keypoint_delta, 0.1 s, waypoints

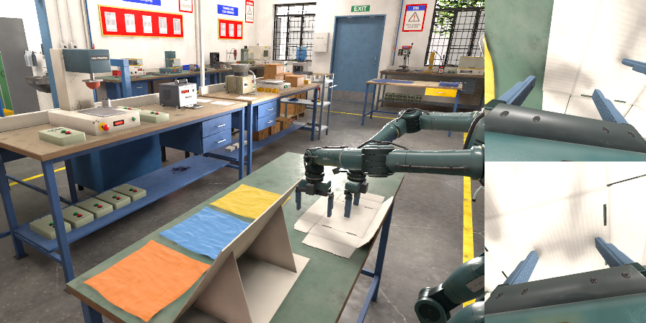R 433 598 1156, 0 100 0, 55 1 84, 110. L 273 581 1106, 5 100 -3, 83 -6 -55, 110. Base. Camera 621, 0 33 94, 100 -1 0

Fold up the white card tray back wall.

R500504500500500500500500500 L500512500500500500500500500 B500500500
